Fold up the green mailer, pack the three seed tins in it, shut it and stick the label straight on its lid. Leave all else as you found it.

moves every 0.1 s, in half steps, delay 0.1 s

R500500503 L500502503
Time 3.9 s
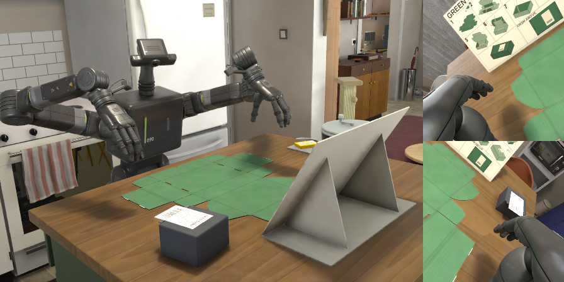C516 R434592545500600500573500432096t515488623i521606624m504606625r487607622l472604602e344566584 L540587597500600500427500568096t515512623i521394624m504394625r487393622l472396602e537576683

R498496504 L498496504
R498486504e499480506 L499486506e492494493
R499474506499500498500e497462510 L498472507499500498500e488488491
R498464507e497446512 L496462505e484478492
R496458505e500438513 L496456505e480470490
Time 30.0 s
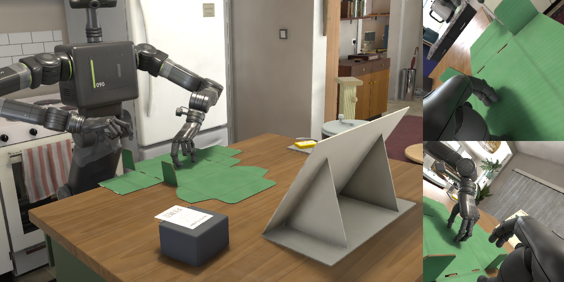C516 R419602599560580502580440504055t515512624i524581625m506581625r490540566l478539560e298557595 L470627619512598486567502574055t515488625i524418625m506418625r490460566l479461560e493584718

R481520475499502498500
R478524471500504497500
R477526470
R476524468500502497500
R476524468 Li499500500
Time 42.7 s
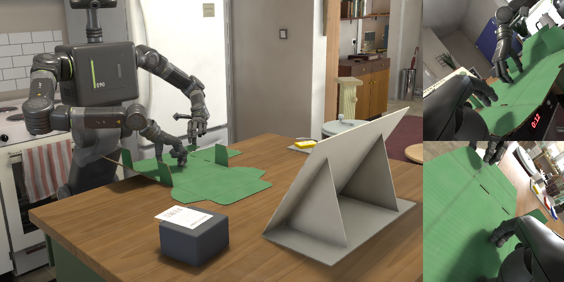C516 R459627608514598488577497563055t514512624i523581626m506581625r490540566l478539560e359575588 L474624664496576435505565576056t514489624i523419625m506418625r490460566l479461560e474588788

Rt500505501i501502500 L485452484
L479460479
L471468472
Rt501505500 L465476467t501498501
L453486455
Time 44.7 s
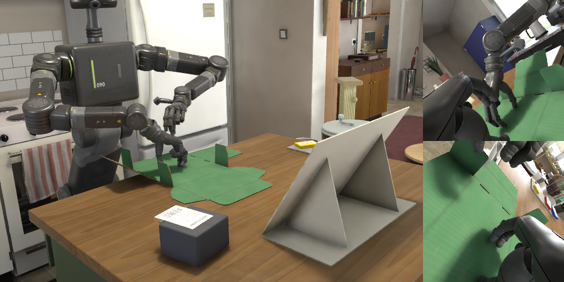C516 R459627608513598487577498563055t515512624i524582625m506581625r490540566l478539560e359575588 L456604643492581441511559580055t515488624i523419625m506418625r490460566l479461560e503561755

L590476545500500500500e480444583
Rt502504501 L593498553e469482591
L571514541e472508569
Rt502504501 L541520524500498500500e479522539
L524518512498498501500e485520527
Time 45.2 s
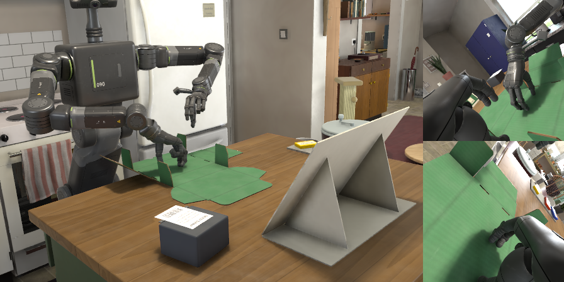C516 R459627608514598488577497563055t514511625i523581626m506581625r490540566l478539560e359575588 L476599655492581442511559580055t515488624i523419625m506418625r490460566l479461560e498551774

L523518510
L523518510
Rt502504500 L524518512499498498500
L524518512497498500500
Ri501501499 L524518515498498501500
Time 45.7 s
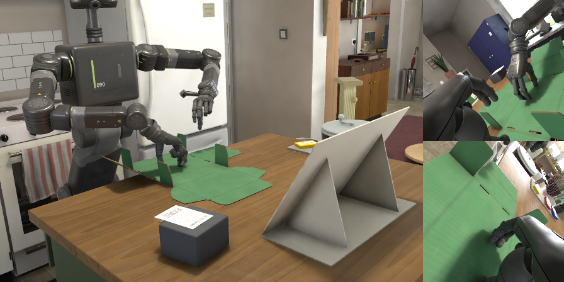C516 R459627608514598487577497563055t515512625i523581626m506581625r490540566l478539560e359575588 L482602659493580441510560580055t515488624i523419625m506418625r490460566l479461560e494558780

L528522517498498501500
L533524520497496500500
L534528522
Rt502504500 L534526522497498500500
Rt503504500 L539528525497496500500
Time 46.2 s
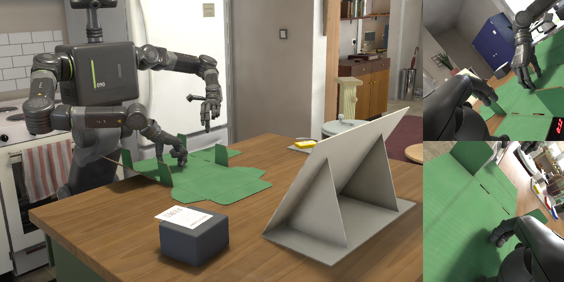C516 R459627608513598487577498563055t515512625i524582625m506581625r490540566l478539560e359575588 L490607665494579439508561579055t515488624i523419625m506418625r490460566l479461560e488565786

L556542538496496501500e468534524
Ri499500501 L567558542496496501500e458564517
Ri499499501 L551580527496496501500e451590502
L520584500498496501500e455594484
L482554466e477562477
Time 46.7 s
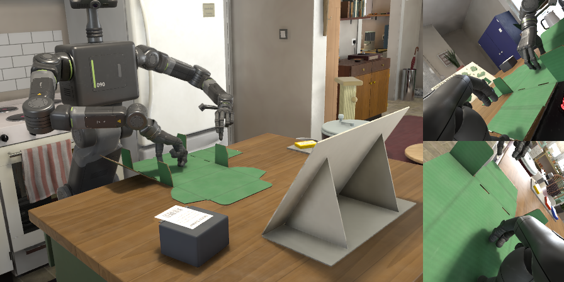C516 R459627608514598487577497563055t515511624i524582625m506581625r490540566l478539560e359575588 L503620674495576435505565576055t515488624i523419625m506418625r490460566l479461560e478580790

Rt503505500 L461510449
L468468454
Rt503505500 L481438469
L486426475
L484424472t500498501
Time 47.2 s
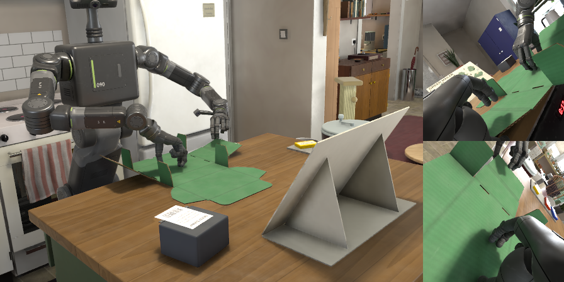C516 R459627608514598488577497564055t515512624i524582626m506581625r490540566l478539560e359575588 L497619665496576435505565576057t515490624i523419625m506418625r490460566l479461560e479584786

L477426467
L476436468t500497501
Ri501500500 L481460475
L484480482500500500500t500497500
L485488484
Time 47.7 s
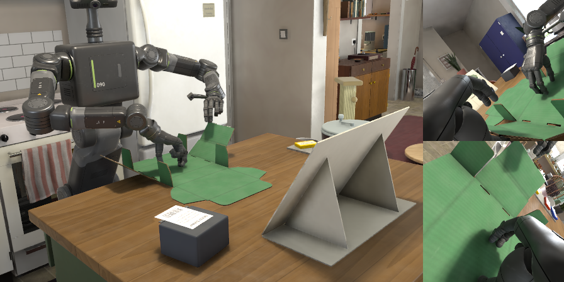C516 R459627608514598488577497563055t515512624i523582626m506581625r490540566l478539560e359575588 L491602659496576436505565576056t515489625i523419625m506418625r490460566l479461560e489568783

Rt503505501 L486488485t500497499
L485486484t501497499
L485486484
L485486484
Ri500500499 L484490482
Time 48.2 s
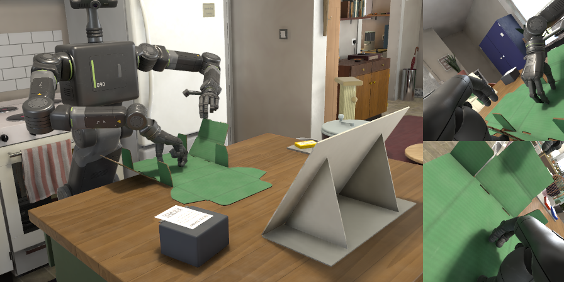C516 R459627608514598487577497563055t515512624i524582626m506581625r490540566l478539560e359575588 L487597655496576435505565576055t515488624i523419625m506418625r490460566l479461560e494560779

L484492482
L484494482
L484494482
L484494482
Ri500500501 L480492477
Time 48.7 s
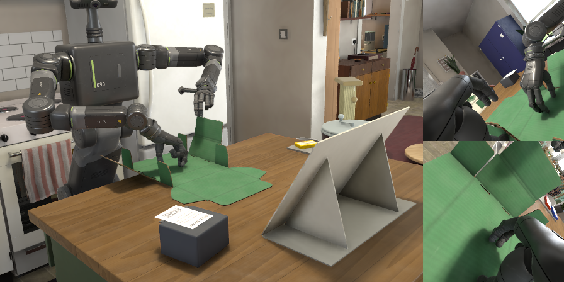C516 R459627608513598487577498563054t515512625i524582625m506581625r490540566l478539560e359574588 L483594651496576435504565576054t515488624i523419625m506418625r490460566l479461560e498552773

Rt503504500 L469490469t501499501e519466458
L469492469e518468454
L481498479
hold
hold
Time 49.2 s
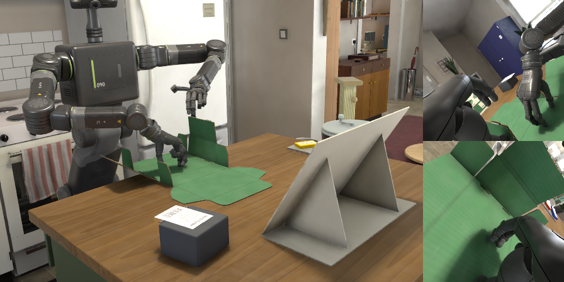C516 R459627608514598487577497563055t515512624i524582626m506581625r490540566l478539560e359575588 L476591645496576436505565576054t515487625i523419625m506418625r490460566l479461560e502546765

hold
L525512519t501500499
L543520540500502500500
L538522544
L521520531
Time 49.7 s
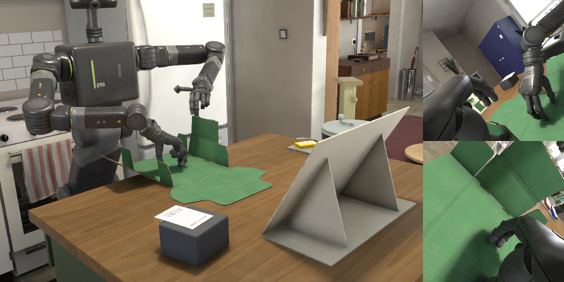C516 R459627608514598488577497563054t515512624i524582626m506581625r490540566l478539560e359575588 L481593650496576435505565576054t515487624i523419625m506418625r490460566l479461560e499549771

Rt503504501i500499500 L510516523t501501500
L507516520
L509516521t500501500
L513516523
Ri500501500e494508502 L505516524e487492522
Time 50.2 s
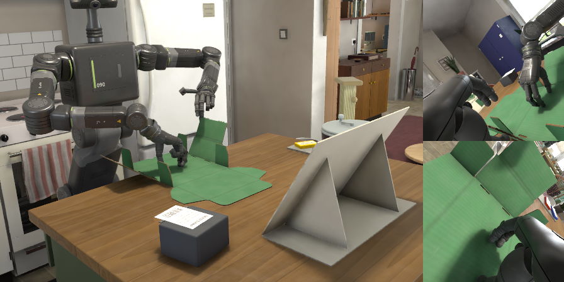C516 R459627608514598487577497563054t515512625i524581626m506581625r490540566l478539560e359575588 L484597657496576436505565576055t515488624i523419625m506418625r490460566l479461560e494555780

Rt502504500i500501500e495502504 L478516527500504500500e487484522
Rt503503500 L449514529500506500500
L432524526
L425518514503506500500
Ri500499500 L418526505504508499500
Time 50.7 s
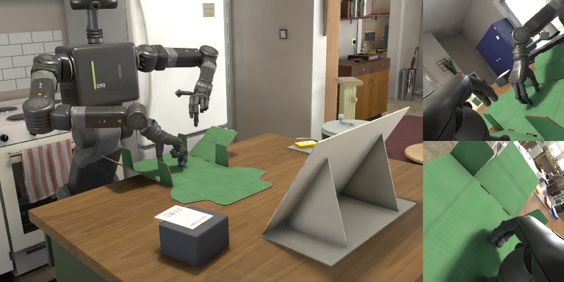C516 R459627608514598487577498563055t515512625i524582625m506581625r490540566l478539560e359574588 L476600665495576436507565576055t515489624i523419625m506418625r490460566l479461560e490554786

L413532491504508499500
L408538482504508499500
Rt503503500 L407546467
L415552451
L422558441e526566382
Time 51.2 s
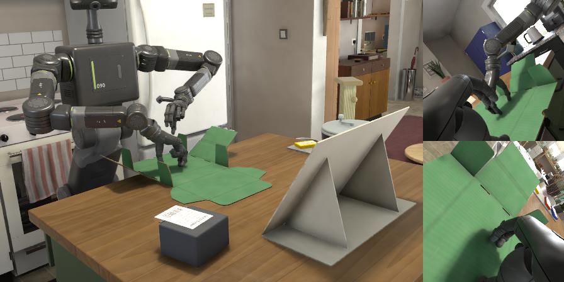C516 R459627608514598487577497563055t515512624i523582625m506581625r490540566l478539560e359574588 L452608663491578438512562577055t515489624i523419625m506418625r490460566l479461560e496561775

Ri501499500 L431564439e511568386
Rt504503500 L456570448e495564418
L484576459500496500500
Ri500498500 L514546462496490501500
L531500459493486500500
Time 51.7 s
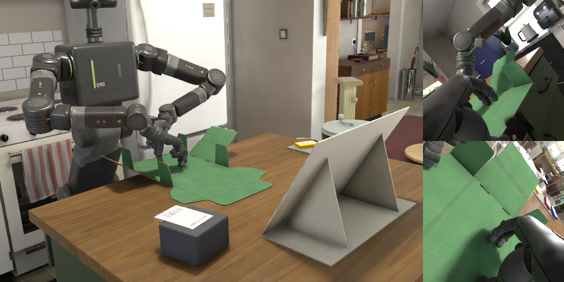C516 R459627608514598487577497563055t515512624i524583625m506581625r490540566l478539560e359574588 L438625649492578439511562578055t515489624i523419625m506418625r490460566l479461560e498580751

Rt503503501 L533462465496490501500
Ri500498500 L525440473
Ri500498500 L525434471t496494501
Ri500498500 L531438461t496490501
L537452457t496488501
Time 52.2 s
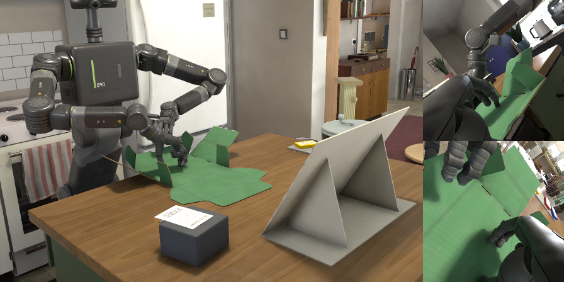C516 R459627608514598487577497563054t514512624i524582625m506581625r490540566l478539560e359574588 L444616641495576436505564576063t518496624i523419625m506418625r490460566l479461560e500576747

L539470455t495487500
Rt505502501 L519486483t495488499
Rt506502501 L491496522499504498500t495488499
L482490536499516498500
L491476527500528500500
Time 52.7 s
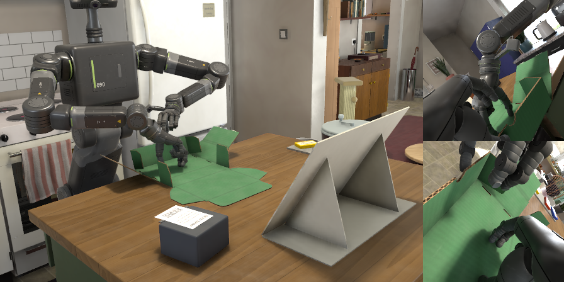C516 R459627608514598487577497563053t514513625i524581625m506581625r490540566l478539560e359574588 L449609637495576436506564576054t515487624i523419625m506418625r490460566l479461560e502570745

Rt506501500 L501466517502534499500e510442530
Ri501500500 L504466515502538499500t500501500e509438526
Rt506501500i500501500 L513466518503538500500t502506500
L527468522503536500500t503500500i500501500m500501500
Ri500501500 L550472530503530500500t502496500i500507500m500506500e485508559
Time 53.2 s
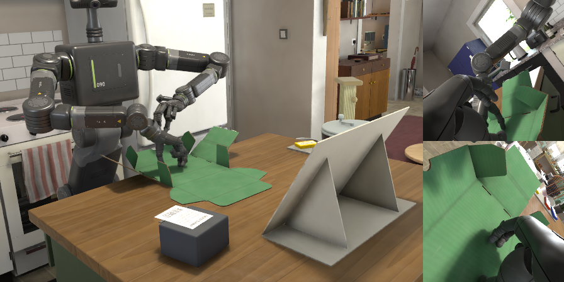C516 R459627608514598487577497564053t515513624i524581625m506581625r490540566l478539560e359574588 L448600643477577441529564571050t513483624i523419625m506418625r490460566l479461560e503559754

Rt506500501i500501500m500501501 L578478536504522499500t501492500i500512500m500511500e480518563
R496508501t506493501i500508500m500506501 L593482540503518498500t500496500i500511500m500511500
R494484502t507486500i500516499m500512500 L595482539503518498500t500497500i500504500m500504500
R499472526502500499500t507477499i500518500m500516500 L594482524508518497500t500498500i500503500m500504500
R507470555497498500500t499480498i500514501m500518500 L592486505512520493500t500497500
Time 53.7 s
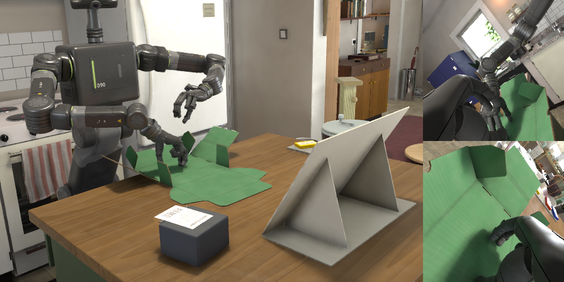C516 R459626608513598488577497564065t519507625i524588625m506587626r490540566l478539560e359574588 L468593653466579449545561565034t515478624i523430625m506429625r490460566l479461560e499561768

R510484576496496501500t495487498i500508500m500514500 L580494477518520487500t500499500i500501500m500501500
R511496580493496500500t494495499i500505500 L566502448524516482500t501489498i500505499m500505499r500500498l500500499e527484404
R509502568i500504499 L551510428527514479500t500499500i500500501m501500500r500500501l501500500e526474382
R506502551496498501500 L543510422526514478500t501491498i500504499m500504499r500500499l500500499
R500502530 L542512420526512478500t499504501i500498501m500498501r500500501l500500501
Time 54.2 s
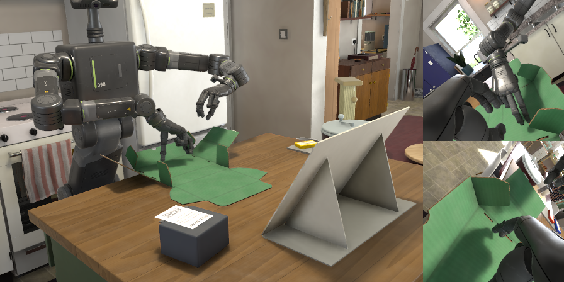C516 R462621625513598484575501566096t516487623i524605625m506606626r490540566l478539560e366572589 L490593646469590469561544566023t516471623i523434625m506433624r490460565l479461559e504558749

L541512421527512477500
L535518418524510479500
L529526413517508482500
L517534424510506490500t500501500e459492383
L505532444504502495500
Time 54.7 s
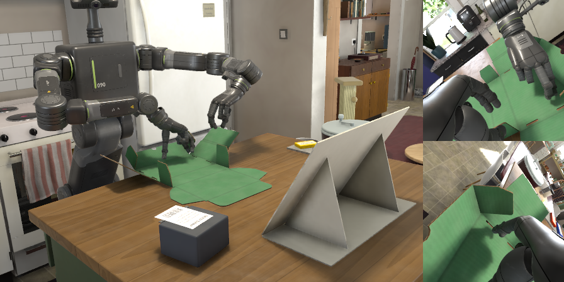C516 R462621629513598483575502566096t515487623i524603625m506606626r490540566l478539560e368572590 L501597625484598493574517565028t515474624i523432626m506431625r490460566l478461560e501554713

L500520470
L498510491
hold
hold
hold
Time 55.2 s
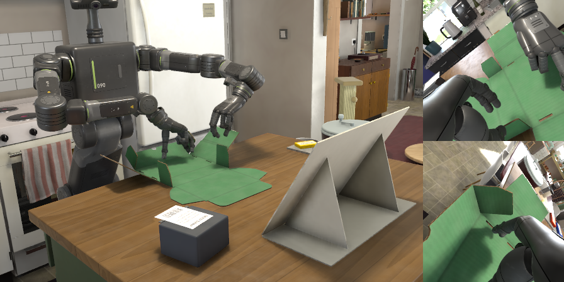C516 R462621629513598483575502566096t515487623i524603625m506606626r490540566l478539560e368572590 L502601617486599495575514565028t515475624i523432626m506431625r490460566l478461560e496554701

L497502500
R497502502
R495502504 L494500502
hold
hold
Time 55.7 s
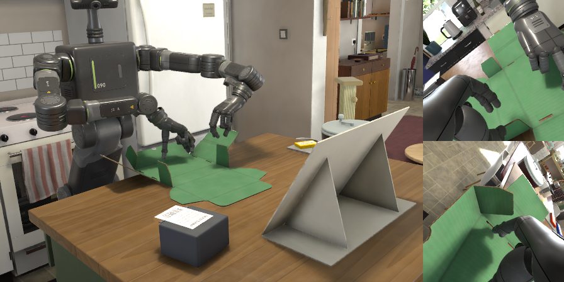C516 R462622629513598483575502566096t515487623i524603625m506606626r490540566l478539560e368573590 L502602617486599495575514565028t515475624i523432626m506431625r490460566l478461560e497554702

hold
L500522500i500501500
L500542497500502500500t501493499i500505499m500503499r500500499l501500499
L500546497500504500500t500498500i500503500m500502500r500499500l501500500
R497504500 L500538497t500496500i500506500m500505500r500500501
